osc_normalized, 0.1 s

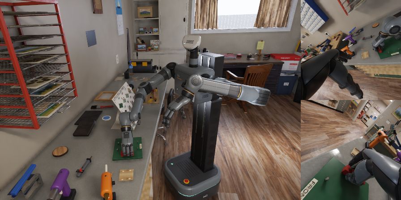R 632 158 789, 2 1 -100, 33 94 1, 14, tips 17 31 123, 25 61 124, 6 60 124, -14 60 121. L 438 364 1074, 0 0 -100, -100 0 0, 96, tips 17 13 122, 29 -106 123, 6 -107 125, -18 -107 121. Base. Camera 902 1078 1568, -38 -83 -41, -90 43 -4

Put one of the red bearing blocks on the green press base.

[0.000, -0.005, -0.005, 0.000, 0.000, 0.000, 0.99, 0.000, 0.000, 0.000, 0.000, 0.000, 0.000, 0.000, 0.000, 0.000, 0.000, 0.000, 0.000, 0.000, 0.000, 0.000, 0.000, 0.000, 0.000, -1.00, 0.000, 0.000, 0.000, 0.000, 0.000, 0.000, 0.000, 0.000, 0.000, 0.000, 0.000, 0.000, 0.000, 0.000, 0.000]
